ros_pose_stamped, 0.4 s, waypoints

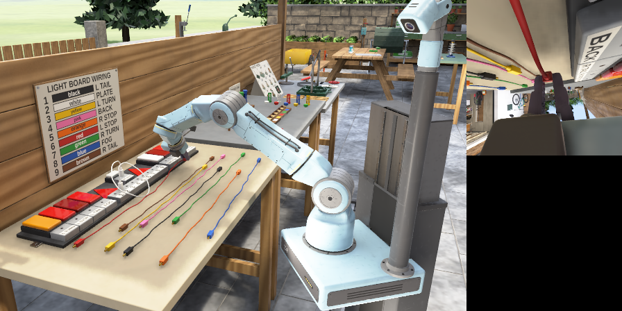R 433 -540 891, -41 -44 -80, 73 -69 0, 12. Base. Camera 631 1047 1460, -23 -91 -33, -97 24 0
pose: {position: {x: 0.4334, y: -0.5395, z: 0.8908}, orientation: {x: 0.871, y: 0.375, z: -0.292, w: 0.126}}
gripper: {position: 0.0116}
base: {forward: 0.0000, left: 0.0000, turn_left: 0.000}

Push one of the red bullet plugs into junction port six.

pose: {position: {x: 0.4548, y: -0.5086, z: 0.9332}, orientation: {x: 0.954, y: 0.246, z: -0.166, w: 0.044}}
gripper: {position: 0.0000}
base: {forward: 0.0001, left: -0.0001, turn_left: 0.000}
